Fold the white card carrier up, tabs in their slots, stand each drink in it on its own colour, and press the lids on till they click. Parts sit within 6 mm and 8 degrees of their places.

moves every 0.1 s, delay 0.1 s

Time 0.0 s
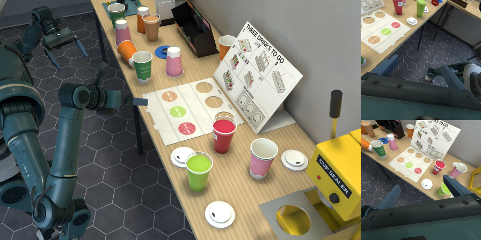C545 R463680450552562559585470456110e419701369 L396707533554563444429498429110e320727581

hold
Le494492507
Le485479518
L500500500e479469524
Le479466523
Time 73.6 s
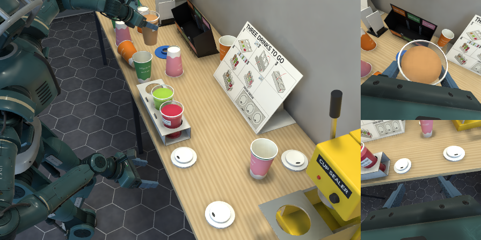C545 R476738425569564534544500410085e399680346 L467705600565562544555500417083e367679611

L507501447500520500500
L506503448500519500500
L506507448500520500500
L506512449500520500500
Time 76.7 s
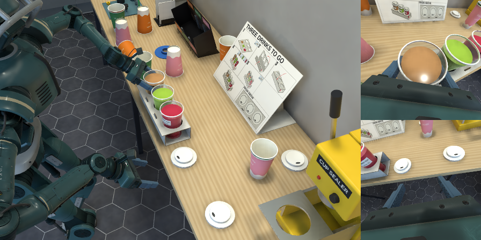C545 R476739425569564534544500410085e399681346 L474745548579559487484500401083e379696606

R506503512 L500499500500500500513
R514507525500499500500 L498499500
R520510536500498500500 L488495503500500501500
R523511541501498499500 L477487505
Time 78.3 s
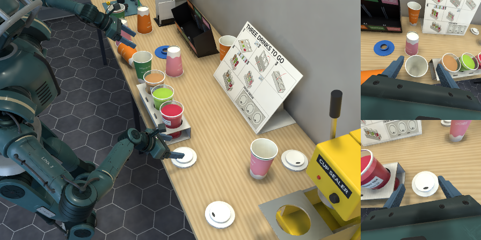C545 R496749464568562539549500413085e436696373 L450711588576564510513500401084e338671608

L499493516500497500500
hold
hold
L500500500
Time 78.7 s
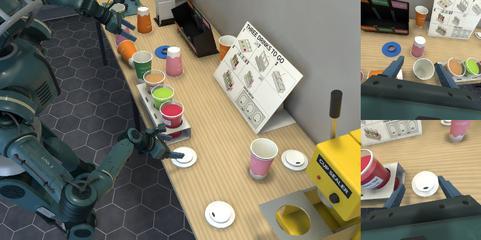C545 R496749464568562539549500413085e436696373 L449710592576564512516500401084e336670607

hold
hold
hold
R501499499
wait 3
R509511503500500500497
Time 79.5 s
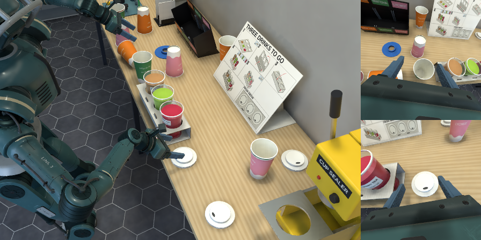C545 R496749463568562539549500413085e436696372 L449709592576564512516500401084e336670607

R518521505
R520526506
R516524505500500500497
R510521504
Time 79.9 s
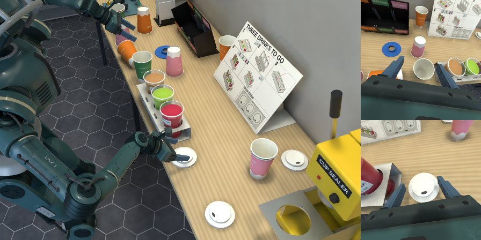C545 R503757465568563539549500413079e438701378 L449710592576564512516500401084e336670607

R505516502
R502509500
R501503499
hold
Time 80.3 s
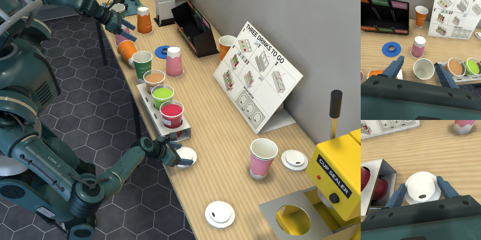C545 R505763466568562539549500413079e438704379 L449710592576564512516500401084e336670607

R499500500500500500480
hold
hold
hold
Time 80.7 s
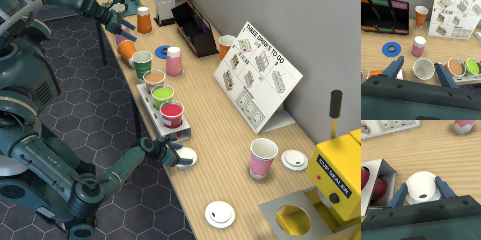C545 R505763466568562539549500413069e438704379 L449710592576564512516500401084e336670607

hold
hold
hold
hold
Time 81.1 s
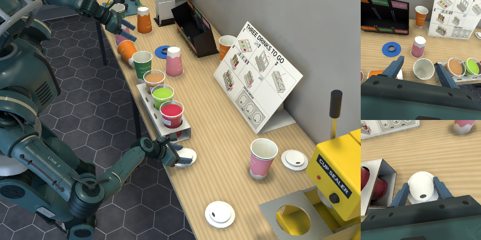C545 R505763466568562539549500413062e438704379 L449710592576564512516500401084e336670607

R500484501500500500497
R500466501
R501451500
R500446501
